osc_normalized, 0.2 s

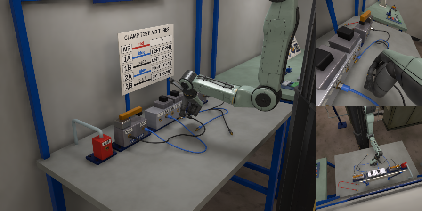R 401 -275 56, 34 -3 -94, -63 -75 -20, 0, tips 22 44 128, 25 64 130, 8 54 75, -14 52 67. Base. Camera 407 1104 689, 9 -92 -38, -100 -8 -2

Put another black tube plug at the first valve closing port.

[-0.017, -0.064, -0.099, -0.092, 0.081, -0.067, 0.99, 0.000, 0.000, 0.000, 0.000, 0.000, 0.000, 0.000, 0.000, 0.000, 0.000, 0.000, 0.000, 0.000, 0.000, 0.000]
